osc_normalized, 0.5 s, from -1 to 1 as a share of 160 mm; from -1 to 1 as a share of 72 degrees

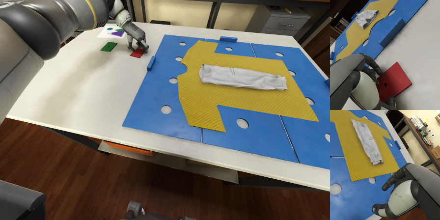R 602 -460 944, 0 0 -100, 81 58 0, 17, tips 12 18 105, 13 60 105, 5 37 62, -8 34 55, -18 33 50. L 856 239 798, 0 0 -100, 15 99 0, 29, tips 13 -11 91, 13 -68 91, 5 -37 62, -8 -34 55, -18 -33 50. Head 12 57. Camera 390 15 1084, 53 12 -84, 21 -98 0

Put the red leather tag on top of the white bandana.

[0.000, 0.000, 0.000, 0.000, 0.000, 0.000, 0.57, 0.000, 0.000, 0.000, 0.000, 0.000, 0.000, 0.000, 0.000, 0.000, 0.000, 0.000, 0.000, 0.000, 0.000, 0.000, 0.001, -0.001, 0.118, 0.000, 0.000, 0.000, 0.65, 0.001, -0.028, -0.004, 0.000, 0.025, -0.012, 0.000, -0.001, -0.030, 0.000, 0.000, -0.022, -0.003, 0.001, -0.023, 0.000, 0.000]
